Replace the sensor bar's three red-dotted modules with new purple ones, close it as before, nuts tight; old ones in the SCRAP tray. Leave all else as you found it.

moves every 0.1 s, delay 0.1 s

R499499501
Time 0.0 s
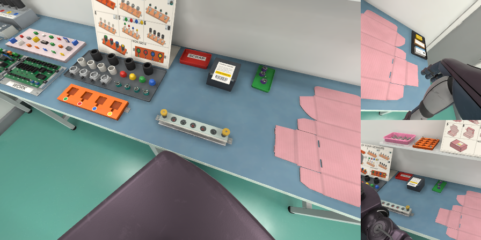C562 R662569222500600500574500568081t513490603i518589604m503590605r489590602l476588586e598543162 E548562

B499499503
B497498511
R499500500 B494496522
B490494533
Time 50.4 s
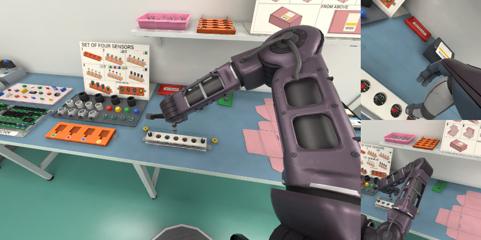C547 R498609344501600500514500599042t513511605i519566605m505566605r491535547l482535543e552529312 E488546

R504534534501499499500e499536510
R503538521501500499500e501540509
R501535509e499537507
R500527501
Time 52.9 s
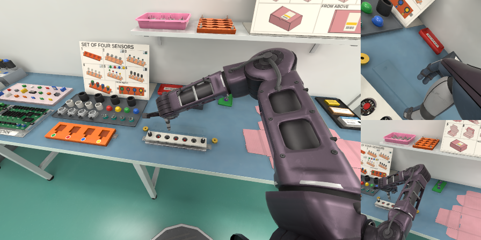C547 R487612349502600500493500600055t513506604i520573605m505573605r492534555l482533548e549539315 E488546

R453499476500478501500l500500501
R461506480500482501500
R475515487500489501500
R488519493499494501500e489511502
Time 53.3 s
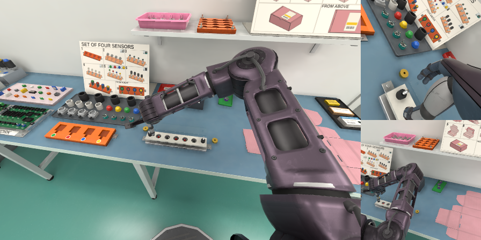C547 R470613341500600500465500594055t513506604i520573605m505573605r492534556l482533549e540538316 E488546

R496519497e494511502
R499516498
R500509499
hold
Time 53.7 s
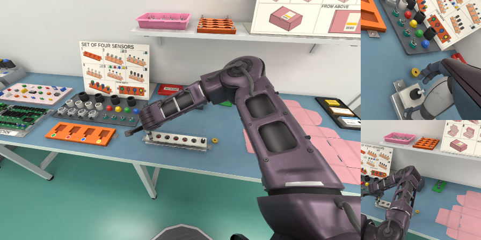C547 R468620340500600499462501593055t513506604i520573605m505573605r492534556l482533549e537543316 E488546

hold
R499500499
hold
Rt499505500i500495500m500495500
hold
Rt500505500m500495500
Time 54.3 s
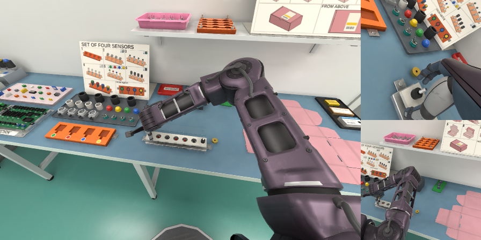C547 R468621340500600499463500593050t513508604i520570606m505571605r492534556l482533549e537544316 E488546

Rt500504500i500495500m500495500
Rt500504500i500495500m500495500
Rt500504500i500495500m500495500
Rt500504500i500494500m500495500
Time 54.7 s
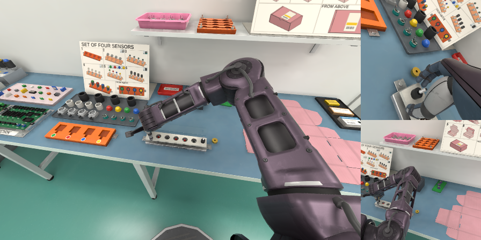C547 R468621340500600499463501593039t513513604i520565606m505565605r492534556l482533549e537544316 E488546

Rt500504500i500494500m500495500
Rt500504500i500494500m500499500
Rt500504500i500493500
Rt500504500i499493500m500501500
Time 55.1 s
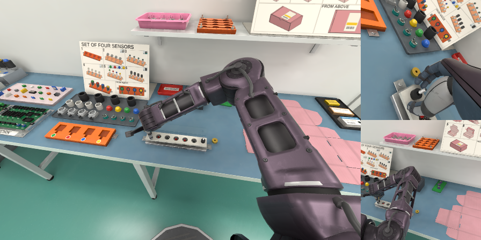C547 R468620340500600499463500593031t513517605i521560606m505562606r492534556l482533549e537544316 E488546

Rt500505500i499492499
Rt500505500i499491499
Rt500505500i499490499
Rt500505500
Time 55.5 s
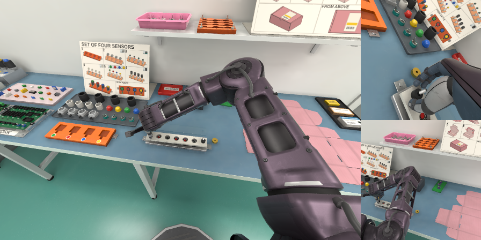C547 R468620340500600499462500593025t513522605i521555607m505563606r492534556l482533549e537544316 E488546

Rt500505500i499489499
Rt500505500i499489499
Rt500505500i498489498
Rt500503499i498492497m500498499
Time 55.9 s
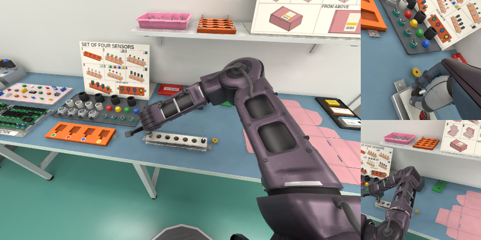C547 R468620340500600499462500593018t513526605i522550608m505563606r492534556l482533549e537544317 E488546

Rt501507498i497490497m500495499r500500498l500500499
R501500499t501509497i497489496m500495499l501500498
Rr500500497
R501496500t501509497i496489496m500497499l501500498
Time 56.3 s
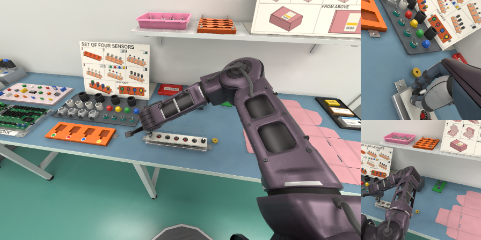C547 R468620340500600499462500593013t513528604i522549607m505559605r492534554l482533548e537544317 E488546

R501491500r500500498l500500498
R502484500r500500498l500500498
R502478501i498493498r500500498l500500498
R500477501r500500498
